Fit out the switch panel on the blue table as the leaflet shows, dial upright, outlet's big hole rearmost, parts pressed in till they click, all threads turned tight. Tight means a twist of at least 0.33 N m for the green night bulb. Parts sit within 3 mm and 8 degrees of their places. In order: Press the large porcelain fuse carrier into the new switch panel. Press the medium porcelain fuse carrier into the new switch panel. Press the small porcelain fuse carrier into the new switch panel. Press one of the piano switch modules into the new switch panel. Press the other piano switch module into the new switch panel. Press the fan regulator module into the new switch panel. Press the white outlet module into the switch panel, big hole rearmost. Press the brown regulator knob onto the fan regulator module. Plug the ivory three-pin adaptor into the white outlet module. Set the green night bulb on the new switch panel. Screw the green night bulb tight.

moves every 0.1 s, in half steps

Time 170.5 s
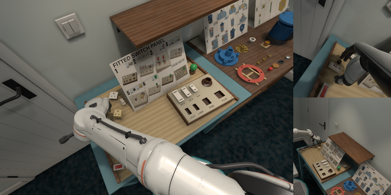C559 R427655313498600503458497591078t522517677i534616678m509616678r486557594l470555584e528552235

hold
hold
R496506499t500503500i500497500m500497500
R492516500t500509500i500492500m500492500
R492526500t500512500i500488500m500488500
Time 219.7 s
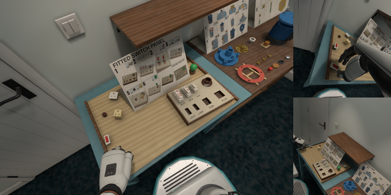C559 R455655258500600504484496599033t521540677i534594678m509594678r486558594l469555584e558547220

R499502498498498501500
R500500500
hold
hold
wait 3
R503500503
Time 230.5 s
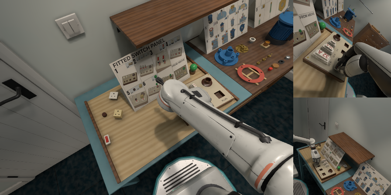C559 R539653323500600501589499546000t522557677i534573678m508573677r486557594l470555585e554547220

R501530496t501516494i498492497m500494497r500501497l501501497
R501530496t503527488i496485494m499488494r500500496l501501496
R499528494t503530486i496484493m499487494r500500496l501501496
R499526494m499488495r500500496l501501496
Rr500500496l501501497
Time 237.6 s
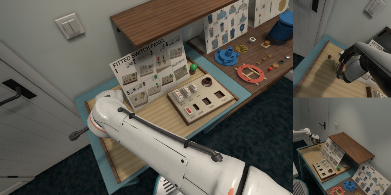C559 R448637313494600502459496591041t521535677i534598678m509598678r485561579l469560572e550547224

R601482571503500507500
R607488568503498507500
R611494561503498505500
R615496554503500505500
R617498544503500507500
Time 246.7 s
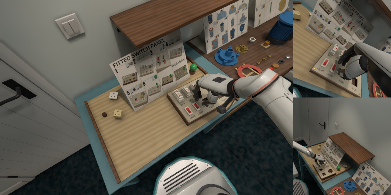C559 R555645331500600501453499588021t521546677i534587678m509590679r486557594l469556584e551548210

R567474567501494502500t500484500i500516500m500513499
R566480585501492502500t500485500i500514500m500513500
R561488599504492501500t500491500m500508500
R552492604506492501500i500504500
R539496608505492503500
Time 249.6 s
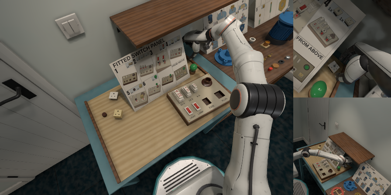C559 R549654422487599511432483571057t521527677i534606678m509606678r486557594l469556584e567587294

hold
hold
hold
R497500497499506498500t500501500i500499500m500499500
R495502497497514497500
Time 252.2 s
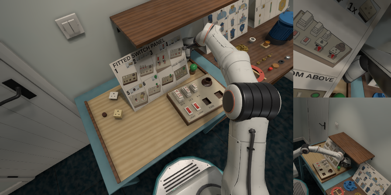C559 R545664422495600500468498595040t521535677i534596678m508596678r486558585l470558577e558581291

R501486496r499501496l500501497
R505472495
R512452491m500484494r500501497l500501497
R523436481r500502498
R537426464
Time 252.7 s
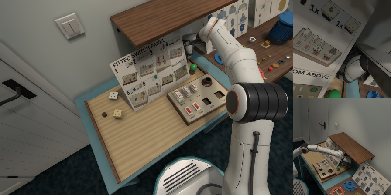C559 R548654420495600501468498595040t521535677i534596678m509596678r486559580l469559573e559578287

R548426445
R555436422
R557454406498498500500
R552474399498492500500
R545486395496484501500
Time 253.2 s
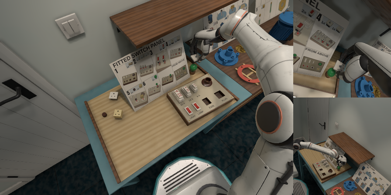C559 R562640399495600502466496594040t521535677i534596678m509596678r486560580l469559572e563562268

R537496402492468500500
R528500414490452500500
R520500424489446502500
R512498431489444502500
R507500434488444499500
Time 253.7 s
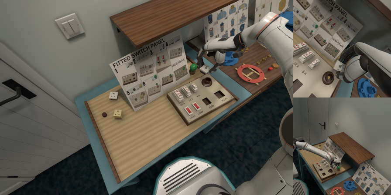C559 R568640378496600497435500576040t521535677i534596678m509596678r486560580l469559572e567558262

R505504435488446499500
R500504436490446500500
R497504436490446498500
R494506437488446497500
R492510437488446497500
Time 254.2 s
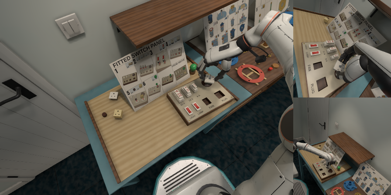C559 R569641361502600491406506535040t521535677i534596678m509596678r486560580l469559572e568560264

R489514434491446496500
R485516431491446496500
R486518435491452496500
R486518445493464496500
R488516456495474497500
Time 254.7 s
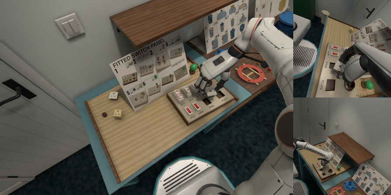C559 R566646342513599490402511485040t521535677i534596678m509596678r486560580l469559572e564558262

R489512469494482499500
R492508480494488499500
R496506489496494499500
hold
R499500498
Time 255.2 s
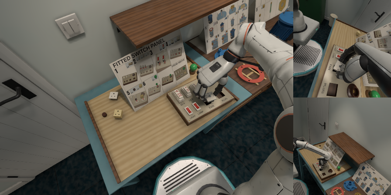C559 R565648337515598489404512475040t521535677i534596678m509596678r486560580l469559572e563557261

hold
hold
hold
R499498498 B500499500
R495498495 B500498500
R491498494 B500496500
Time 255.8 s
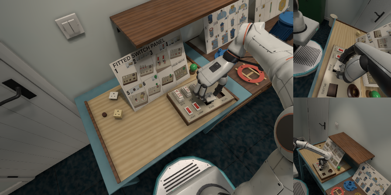C559 R564648337515598488404512475040t521535677i534596678m509596678r486560580l469559572e563557261

R489498493 B500494500
R488500491 B500492500
R486500491 B500491500
R482498490 B500490500
R480498487 B500489500
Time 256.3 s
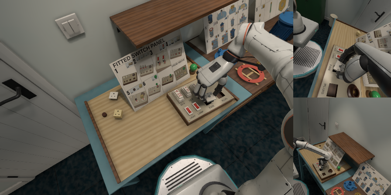C559 R564648337515598488404512475040t521535677i534596678m509596678r486560580l469559572e566556261

R478498487 B500488500
R477498486 B500487500
R475498484 B501485500
R475498484 B501485500
R473498485 B500484500
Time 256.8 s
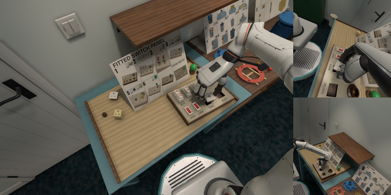C559 R564648337515598488404512475040t521535677i534596678m509596678r486560580l469559572e570554260

R471498483 B500484500
R472496481 B500483500
R471498483 B500483500
R471498483 B500484500
R473498483 B500484500
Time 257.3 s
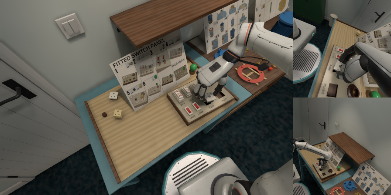C559 R564648337515598488404512475040t521535677i534596678m509596678r486560580l469559572e575552260

R473498485 B500485500
R475498486 B500485500
R475498486 B500486500
R477498484 B500487500
R480498487 B500488500
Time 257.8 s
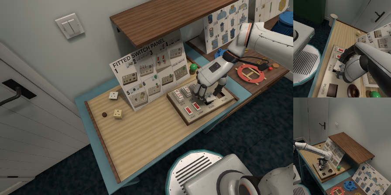C559 R564648337515598488404512475040t521535677i534596678m509596678r486560580l469559572e581551260

R482498490 B500489500
R484498490 B500490500
R486498491 B500492500
R489500493 B500494500
R491500494 B500495500
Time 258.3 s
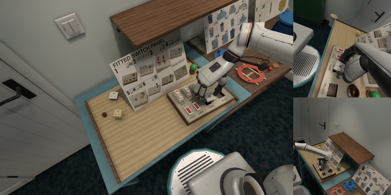C559 R564648337515598488404512475040t521535677i534596678m509596678r486560580l469559572e584551260

R495498495 B500496500
hold
hold
R500500498500498500500
R499504498500492498500
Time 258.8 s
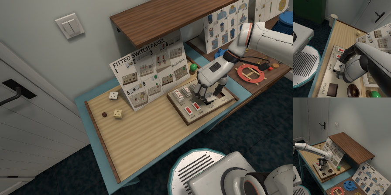C559 R565648337515598488404512474040t521535677i534596678m509596678r486560580l469559572e585550260

R498508500499484498500
R496512499499478498500
R497514497499478496500
R499510498499482496500t504535489r499501499
R499508498499486498500
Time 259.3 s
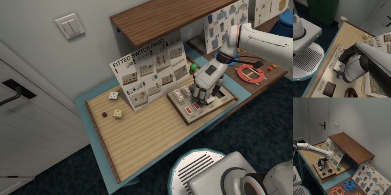C559 R564651337520598491411514457039t522535677i534596678m509596678r486560580l469559572e583552264

hold
R500500498500496500500
R500498500500498500500
hold
hold
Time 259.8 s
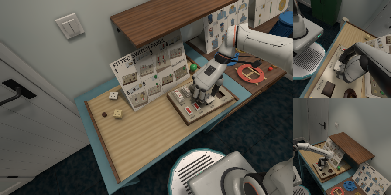C559 R564652337521597491412514454039t522535677i534596678m509596678r485561579l469559572e583552266

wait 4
R502500499
hold
hold
hold
R500506500
R500510500
R500510498
R500506498
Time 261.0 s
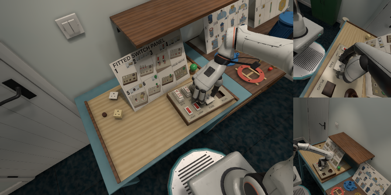C559 R564654337521597491412514454039t522535677i534596678m509596678r485561579l469559572e583552267

R496502501
R489500502
R494498501501498504500
R500500498504500511500
R509502498506500520500
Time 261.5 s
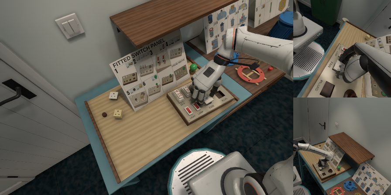C559 R563655338518598492412512454039t522535677i534596678m509596678r485561579l469559572e583552267

R514504495504500526500
R514508495505500524500
R511508496504500517500
R507504497502500509500
hold
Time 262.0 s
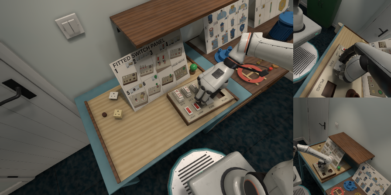C559 R565656337501600496411499454039t522535677i534596678m509596678r485561579l469559572e586552266

hold
R500502498
R500506498t502526493i498487497m499488496
Rt501509498i499496499m500496499
Rt500499500i500501500m500501500
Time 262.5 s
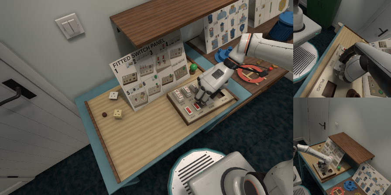C559 R565657337501600496411499454040t522535677i534597678m509596678r485561579l469559572e586552266

Rt500499500m500501500
Rt500498500i500501500m500502500
Rt500498500i500502500m500502500
Rt500496500i500504500m500505500r500499502l500499502
Rt499496500m500505500r501496504
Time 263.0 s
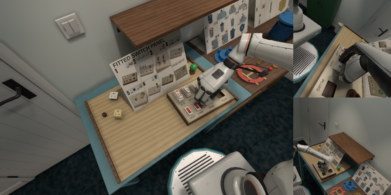C559 R565657337501600496411499454048t522532676i534601678m509601678r485560581l469559573e586552266

Rm500504500r500498508l501497507
Rm500503500r500499506l501499504
Rr500500504l501498507
R502498499m499501500r500500503l501499506
R502494499r500500503
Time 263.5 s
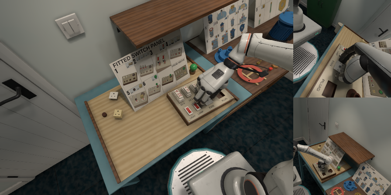C559 R565657337501600496411499454052t521529676i534602678m509604678r486557589l470556583e586552266

R505480495504500501500t499500500m500499500r500500503
R506472491510500502500t500502500i500496500m500498500r500500504l500500501
R506476491t500508500i500491500m500492500
R503486497t500512500i500487500m500488500r500500502
Rt500511500i500492500m500488500
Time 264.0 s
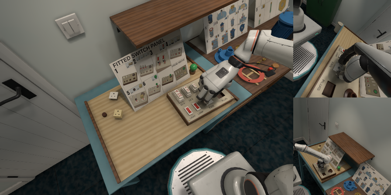C559 R566652336500600500411500454037t521537676i534594678m509596678r486557594l469556584e586551261

Rt500509500i500494500m500495500
R500500498t500503500i500497500m500495500
R500500498t500502500
Rt500502499i499497499m500498499l501500500
Rt501510497i499494498m500496498r500500497l501500497
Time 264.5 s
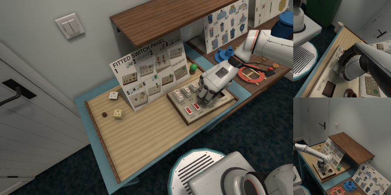C559 R566652336500600500411500454019t522546676i533586678m509587677r486557594l470556584e586551261

Rt500501500i500499500m500499500r500499500l501500500
R500502500t500504499i500498499m500497499r500500499l500500499
R500510498t500509498i499496499m500495499r500501496l500501497
R500516498t499497501i500503501m500502501r500500501l500500501
R500520498
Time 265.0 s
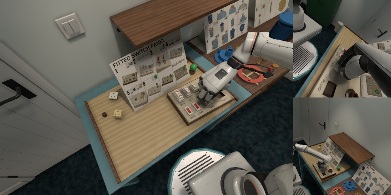C559 R566655336500600500411500454011t521552675i533583677m509585677r486557592l470556583e586551262

R500520498
R500524498t500493502
R500530500t500492502i501506501
hold
R502532499t500490503i501507502m501502502
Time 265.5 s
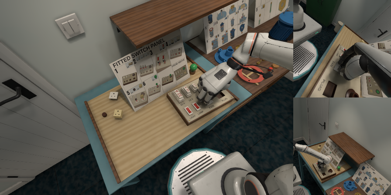C559 R566655336500600500411500454012t522551675i533583676m509586677r486557594l470556584e586551262

Ri502508503m501502502
Rt500495502i501505502m500501501
R502528499t500501500i500501501m500498500r500501497l501500497
R502516499t500503499r500500496l501501496
R502500499t500501500r500500496
R502486499500500500500t500500501m499500500r500500496l501501496
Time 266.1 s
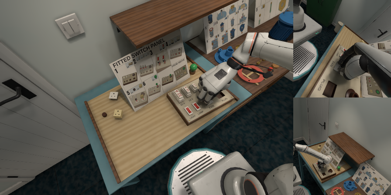C559 R566654336500600500411500454010t522552675i533584677m509584677r486557589l470556580e586551262

R498474500t499493502i501504501m500503501r500500503l500500503
R486466499502506500500r500500503l500499502
R467468499501512502500t500494501i500504501m500503501r499501504
R441468497501518504500t500492500i500507500m500508500r499500502l500500502
R419472495501524504500t500488500i500512500m500513500r500500502
